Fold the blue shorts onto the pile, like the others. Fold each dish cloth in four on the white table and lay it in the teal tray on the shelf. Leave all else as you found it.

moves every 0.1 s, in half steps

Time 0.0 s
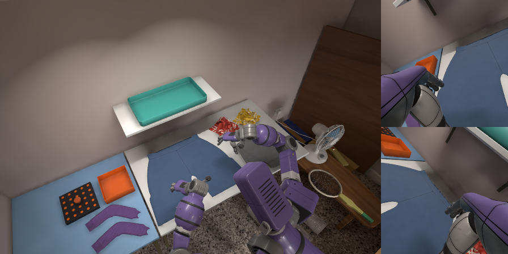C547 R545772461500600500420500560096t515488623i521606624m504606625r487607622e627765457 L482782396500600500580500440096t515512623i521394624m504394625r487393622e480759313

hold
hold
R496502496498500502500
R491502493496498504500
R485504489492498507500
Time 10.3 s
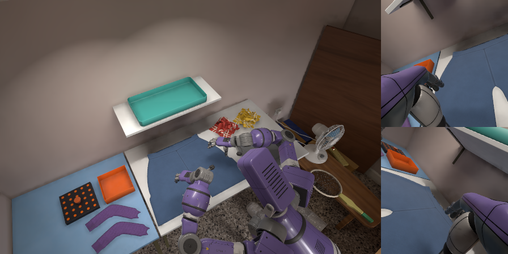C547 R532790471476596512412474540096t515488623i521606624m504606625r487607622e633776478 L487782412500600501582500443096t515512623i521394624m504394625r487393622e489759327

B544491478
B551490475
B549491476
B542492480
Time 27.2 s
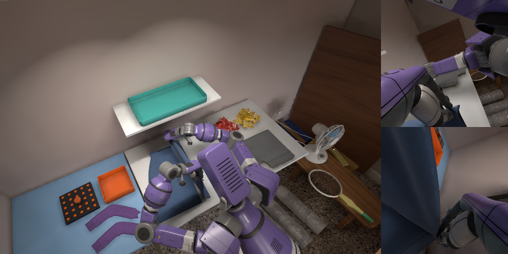C547 R455795503480579557403493475000t515539625i522556626m503552627r488547622e559778479 L504766411535594500430526433000t516468624i521453624m503455625r488453622e441773347

B512530500
B510525500
B508520500
B506513500
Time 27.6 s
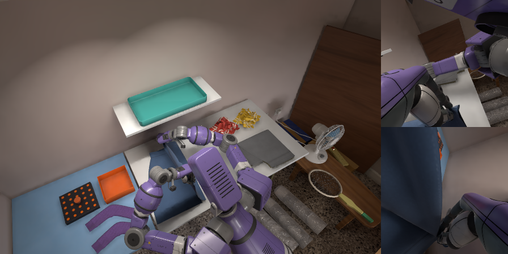C547 R445795497480579557403493475000t515539625i522556626m503552627r488547622e548778474 L494766406535594500430526433000t516468624i521453624m503455625r488453622e430773342

B503507500
hold
hold
hold
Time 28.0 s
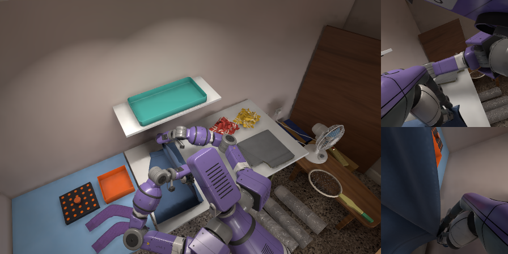C547 R443795496480579557403493475000t515539625i522556626m503552627r488547622e546778473 L493766405535594500430526433000t516468624i521453624m503455625r488453622e429773341

hold
hold
hold
hold
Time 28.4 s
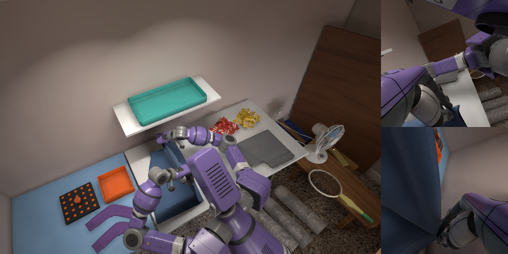C547 R443795496480579557403493475000t515539625i522556626m503552627r488547622e547778473 L493766405535594500430526433000t516468624i521453624m503455625r488453622e429773341

L500500500
hold
hold
hold
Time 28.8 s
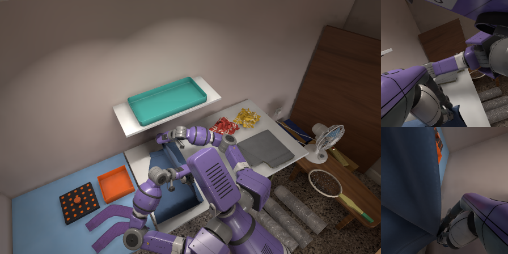C547 R443795496480579557403493475000t515539625i522556626m503552627r488547622e546778473 L493766405535594500430526433000t516468624i521453624m503455625r488453622e429773341

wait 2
L498500498
R494502496502500496500 L481504489504500498500
R487506493504500494500 L462508479506498494500
R483508489505500492500 L452512473505498492500
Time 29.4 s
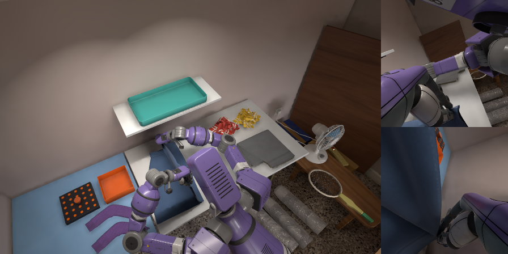C547 R442796496482579558403496475000t515539625i522556626m503552627r488547622e545778472 L489767403537593502431529433000t516468624i521453624m503455625r488453622e428776337

R483508491505500492500 L454514473508500493500
R483506491505500492500 L456516475508500493500
R485508491505500492500 L456516475508498493500
R485510491503500492500 L456518477506498494500
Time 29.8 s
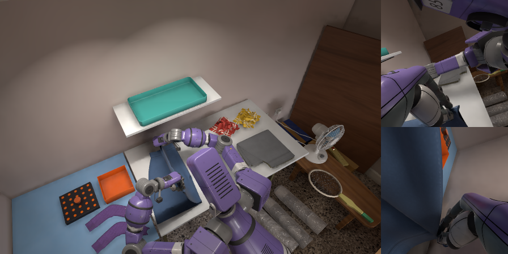C547 R439798494487578561403503475000t515539625i522556626m503552627r488547622e539777471 L479770398542591508434536434000t516468624i521453625m503454625r488453622e427783327

R485510493503500492500 L460520477506500494500
R485510493505500490500 L460522479506500494500e505522454
R485510493505500490500 L460522479508498493500
R485510491505500492500 L462524479507498491500
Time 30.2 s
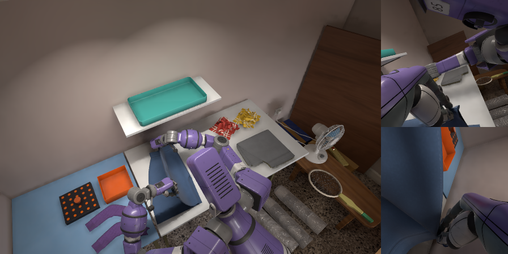C547 R436800492492577563404510475000t515539625i522556626m503552627r488547622e534776469 L471774394546588512436542436000t516468624i521453625m503454625r488453622e429788317

R487510493505500492500 L464524479507500491500
R487512493503500492500 L466526480506500494500
R487512493503500492500 L469526482506498494500m502511493
R487512493505500492500 L471528484507498491500
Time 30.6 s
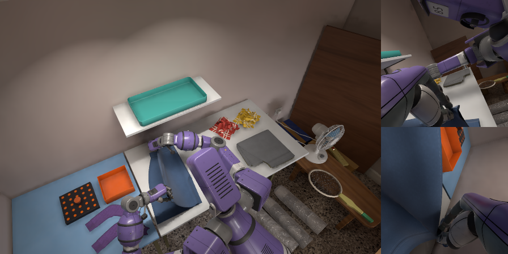C547 R434802491496576565404516476000t515540625i522556626m503552627r488547622e530775466 L465779390550585517439548438000t516468624i521453625m503454625r488453622e431794309

R489510493505500490500 L469530482507498491500
R489512493503500490500 L471534482507498491500
R488512495503502490500 L471536484507498491500
R488514495505502490500 L473538484509498489500
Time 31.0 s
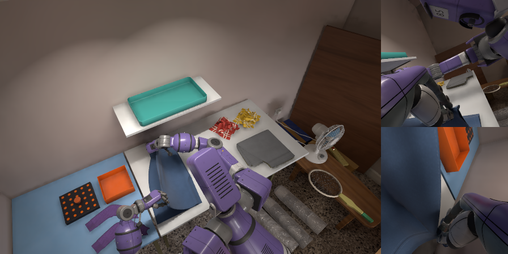C547 R431805489502573568406524477000t515540625i522556626m503552627r488547622e524775463 L458786386556580523444557440000t516467624i521453625m504454626r488453622e434799303

R490512495505500490500 L473540484507498491500
R489514493503500490500 L475542486507498491500e516516471
R489514493503500490500 L477544488507498491500
R490516495505500490500 L477546488507496489500
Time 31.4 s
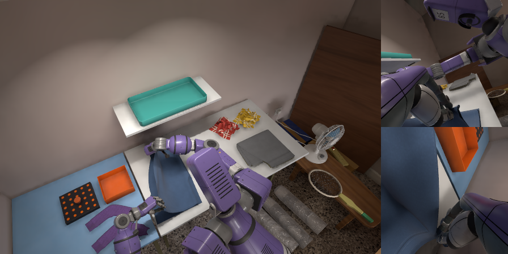C547 R429807488508571570408532478000t515540625i522556626m503552627r488547622e519774460 L453795384561574529449564443000t516467624i521452625m504453626r488453622e438803297

R492516495505500490500 L479548487507496489500
R492516495503502490500 L479548487507498491500
R492514495503502492500 L483546489507498491500
R494508496502500494500 L489532493
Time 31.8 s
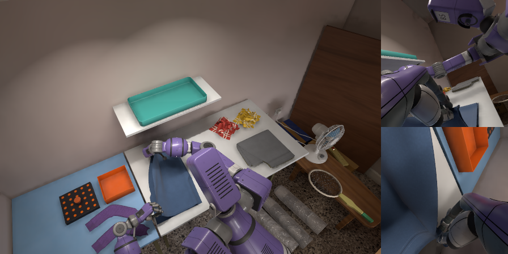C547 R428810487514568572410539480000t515540625i522556626m503552627r488547622e515774456 L449804381565568535455571446000t516467624i521452625m504453626r488453622e442808294

hold
hold
hold
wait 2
R500502502
